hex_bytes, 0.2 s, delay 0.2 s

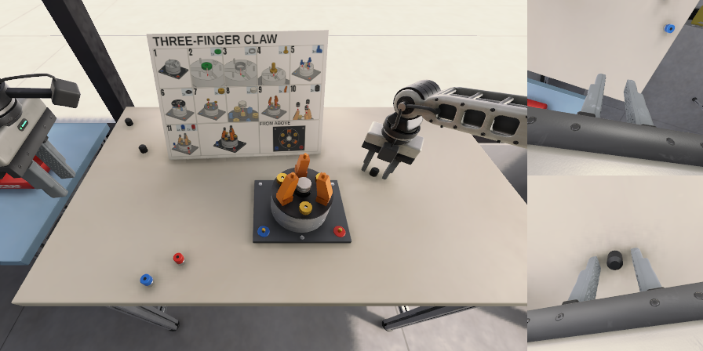R 289 475 395, 0 100 0, 87 1 -50, 42. L -314 295 223, 0 100 0, 16 0 -99, 26. Base. Head 0 52. Camera 493, 0 78 62, 100 0 0

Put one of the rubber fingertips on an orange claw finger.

800800800800800800E34800800800800800800C2B800800800800800
